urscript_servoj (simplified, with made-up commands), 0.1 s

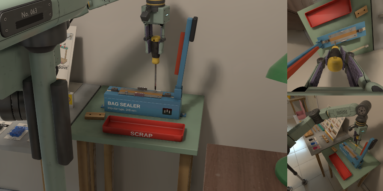R joints -26 106 76 76 77 105 137, 780 -150 247, 2 -3 -100, 20 98 -3, 30. Torso joints 612. Base. Camera -449 -498 642, 87 27 -41, 31 -95 3
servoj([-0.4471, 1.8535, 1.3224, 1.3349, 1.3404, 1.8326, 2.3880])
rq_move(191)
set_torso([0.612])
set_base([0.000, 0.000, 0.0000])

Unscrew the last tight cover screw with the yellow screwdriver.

servoj([-0.4528, 1.8446, 1.3313, 1.3505, 1.3452, 1.8192, 2.3481])
rq_move(255)
